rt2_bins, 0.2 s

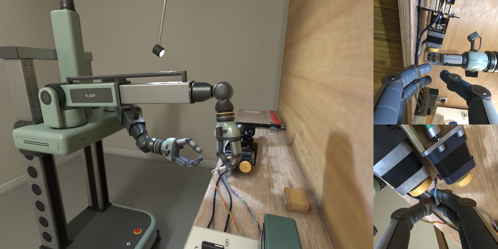R 754 -216 908, 16 -19 -97, 84 -49 23, 0, tips 0 -2 144, 12 -1 146, -12 1 146. L 636 -182 916, 98 -21 1, 2 11 99, 13, tips 0 16 145, 12 -15 146, -12 -14 146. Camera 813 -854 1224, -30 92 -27, 95 31 0

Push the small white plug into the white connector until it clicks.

0 129 126 124 137 125 124 255 128 128 128 128 127 128 128 127 128 111 147 136 128 128 128 229 128 128 128 128 128 128 128 128 128
